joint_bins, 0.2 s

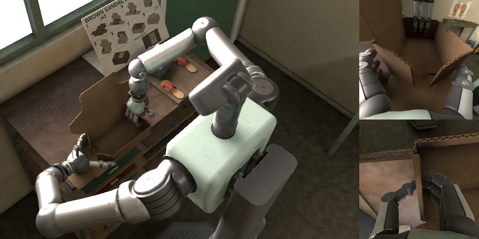R joints 91 25 -113 98 -67 -3 73, 505 -118 897, 0 0 -100, 3 100 0, 4, tips 0 -11 142, 23 11 145, 0 11 145, -23 11 145. L joints 51 43 -90 69 -20 56 124, 517 90 874, -4 -98 -20, -100 4 1, 126, tips 0 91 136, 23 -89 137, 0 -89 137, -23 -89 137. Torso joints 812. Base. Camera -224 608 2348, 34 -47 -81, -74 -67 8

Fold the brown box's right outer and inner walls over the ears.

125 127 127 125 130 126 126 0 128 128 128 128 128 128 128 128 128 128 128 128 128 128 128 128 128 128 128 255 128 128 128 128 128 128 128 128 128 128 128 128 128 128 128 128
